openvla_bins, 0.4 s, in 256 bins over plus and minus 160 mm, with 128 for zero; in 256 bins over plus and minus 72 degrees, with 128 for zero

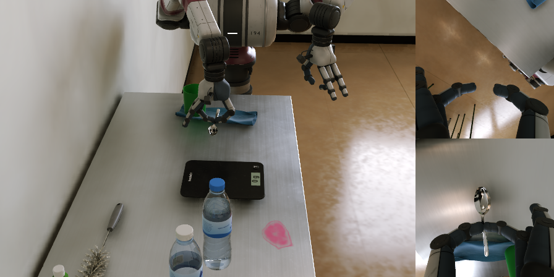R 20 -49 1630, 1 86 51, -99 -7 14, 0, tips 0 -11 129, 23 86 141, 0 5 130, -23 85 141. L 349 -167 1724, 0 85 52, -52 -44 73, 27, tips 0 23 129, 23 -102 129, 0 -22 130, -23 -103 129. Camera 1748, -1 -86 -51

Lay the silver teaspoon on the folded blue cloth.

151 115 150 127 91 106 0 128 128 128 128 128 128 128 128 128 128 128 128 128 128 128 128 128 128 56 128 128 128 128 128 128 128 128 128 128 128 128
